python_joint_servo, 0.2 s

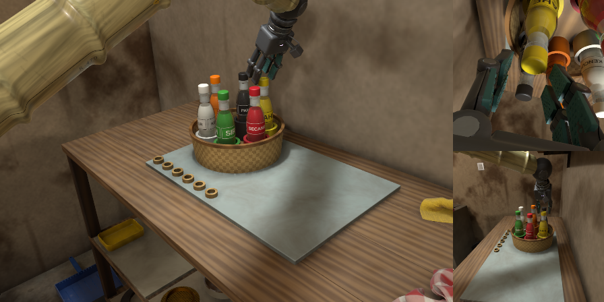R joints 119 4 26 53 4 -59 -74, 1012 -3 254, 10 49 -87, -98 19 0, 48. Torso joints 589. Camera 142 -732 581, 62 64 -45, 69 -72 -6
arm.servo_j([2.074, 0.077, 0.450, 0.917, 0.073, -1.031, -1.286])
arm.gripper.move(0.048)
torso.move(0.589)

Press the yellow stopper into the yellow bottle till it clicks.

arm.servo_j([2.133, 0.095, 0.451, 0.970, 0.072, -1.037, -1.275])
